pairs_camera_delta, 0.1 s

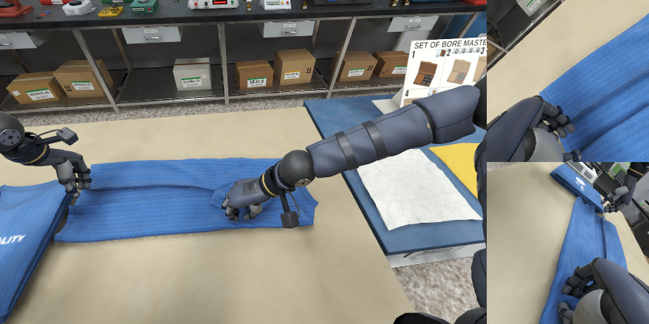R -1 145 565, -3 66 75, -100 -7 3, 14, tips 17 38 120, 20 66 124, 4 69 124, -13 69 121, -28 72 110. L -430 70 563, 5 89 45, 12 44 -89, 24, tips 15 -27 125, 21 -66 126, 4 -66 125, -12 -67 122, -28 -69 109. Base. Head -7 49. Camera 544, 0 -66 -75

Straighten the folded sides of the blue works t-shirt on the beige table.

R: position x=+0 y=+0 z=+0 grip=-6 thumb thumb_x=-1 thumb_y=+1 thumb_z=+1 index index_x=+1 index_y=-3 index_z=+0 middle middle_x=+0 middle_y=-3 middle_z=-1 ring ring_x=+0 ring_y=-5 ring_z=+0 little little_x=+0 little_y=-5 little_z=+0 | L: position x=+0 y=+0 z=+0 grip=+1 thumb thumb_x=+0 thumb_y=-1 thumb_z=+0 middle middle_x=+0 middle_y=+0 middle_z=+0 ring ring_x=+0 ring_y=+0 ring_z=+0 little little_x=+0 little_y=+0 little_z=+0 | head pan=+0.1 tilt=+0.0
